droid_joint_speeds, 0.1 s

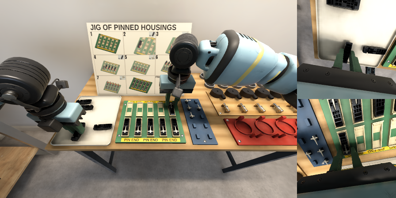R joints 129 27 -85 100 93 -96 -107, 515 -95 32, 0 -1 -100, 0 100 -1, 25. L joints 139 61 -96 133 -82 89 70, 396 245 25, 0 0 -100, -4 -100 0, 18. Torso joints 263. Base. Head 0 48. Camera 236 0 356, 67 0 -74, 0 -100 0

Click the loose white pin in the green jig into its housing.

[0.00, 0.00, 0.01, -0.01, 0.01, -0.01, -0.01, 1.00, 0.16, -0.05, 0.21, -0.08, 0.29, 0.20, -0.43, 0.89, 0.000, 0.000, 0.000, 0.00, 0.00, 0.00]
